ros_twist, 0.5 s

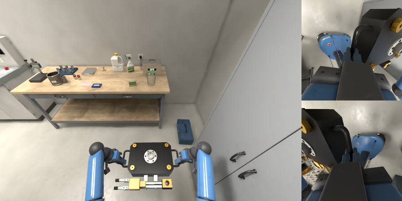R 406 -179 123, 0 49 -87, 1 -87 -49, 12. L 406 180 121, 1 -50 -87, -1 -87 50, 12. Base. Head 0 42. Camera 121 0 927, 74 0 -67, 0 -100 0

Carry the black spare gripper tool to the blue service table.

right_twist: {linear: {x: 0.000, y: 0.000, z: 0.000}, angular: {x: 0.00, y: 0.00, z: 0.00}}
right_gripper: {position: 0.000}
left_twist: {linear: {x: 0.000, y: 0.000, z: 0.000}, angular: {x: 0.00, y: 0.00, z: 0.00}}
left_gripper: {position: 0.000}
cmd_vel: {linear: {x: 0.074, y: -0.002}, angular: {z: 0.004}}
head: {pan: 0.00, tilt: 0.00}
